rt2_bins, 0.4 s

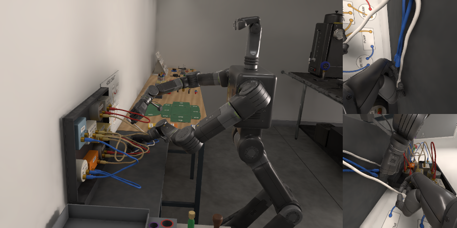R 582 -159 954, 70 18 -69, -25 97 0, 0, tips 16 37 106, 19 54 109, 7 45 63, -10 43 56, -22 42 51. L 553 -41 821, 45 56 -69, -78 62 -1, 9, tips 16 -30 106, 18 -64 107, 6 -43 74, -10 -40 66, -21 -39 60. Base. Camera 309 1445 1513, 3 -96 -29, -100 -4 4

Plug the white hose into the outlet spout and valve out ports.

0 128 128 128 128 128 128 255 128 128 128 128 128 128 128 128 128 128 128 128 128 128 128 128 128 128 128 128 128 253 128 126 128 129 132 128 128 128 128 128 128 128 128 128 128 128 128 128
